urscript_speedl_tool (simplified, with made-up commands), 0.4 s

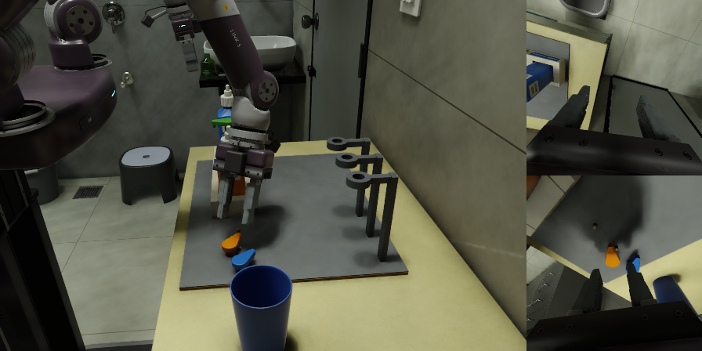R -59 412 629, -18 92 -35, 92 3 -40, 39. L -203 261 1162, 14 99 3, -17 0 99, 73. Base. Camera 1420, -1 47 88, 100 2 0

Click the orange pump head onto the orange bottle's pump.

right: speedl(in_tool([0.007, 0.001, 0.039, 0.02, -0.04, 0.17]), a=5)
right: rq_move(150)
left: speedl(in_tool([0.001, 0.000, 0.000, 0.00, 0.00, 0.00]), a=5)
left: rq_move(57)
set_base([0.000, 0.000, 0.000])
